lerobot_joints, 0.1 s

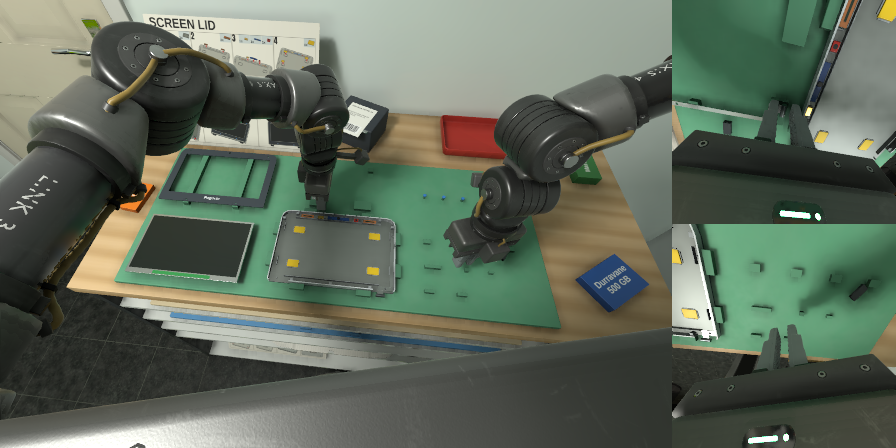R joints 102 41 -127 139 -63 -14 -5, 349 -283 84, 0 0 -100, 11 -99 0, 12. L joints 91 -13 -124 61 -59 17 -115, 558 -32 34, 0 0 -100, -97 24 0, 17. Torso joints 804. Base. Head -7 58. Camera 119 -9 626, 53 -7 -85, -13 -99 0
{"right_j1.pos": 102.4, "right_j2.pos": 41.1, "right_j3.pos": -126.9, "right_j4.pos": 138.6, "right_j5.pos": -63.3, "right_j6.pos": -14.2, "right_j7.pos": -5.4, "right_grip.pos": 11, "left_j1.pos": 91.2, "left_j2.pos": -13.4, "left_j3.pos": -124.2, "left_j4.pos": 60.7, "left_j5.pos": -59.5, "left_j6.pos": 17.3, "left_j7.pos": -115.2, "left_grip.pos": 16, "t1.pos": 804.2, "forward.pos": 0.0, "left.pos": 0.0, "turn_left.pos": 0.0, "pan.pos": -7.2, "tilt.pos": 57.7}

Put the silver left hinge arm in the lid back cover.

{"right_j1.pos": 102.4, "right_j2.pos": 41.2, "right_j3.pos": -126.9, "right_j4.pos": 138.6, "right_j5.pos": -63.3, "right_j6.pos": -14.2, "right_j7.pos": -5.5, "right_grip.pos": 11, "left_j1.pos": 91.2, "left_j2.pos": -13.3, "left_j3.pos": -124.2, "left_j4.pos": 60.8, "left_j5.pos": -59.5, "left_j6.pos": 17.2, "left_j7.pos": -115.1, "left_grip.pos": 16, "t1.pos": 804.1, "forward.pos": 0.0, "left.pos": 0.0, "turn_left.pos": 0.0, "pan.pos": -7.0, "tilt.pos": 57.7}
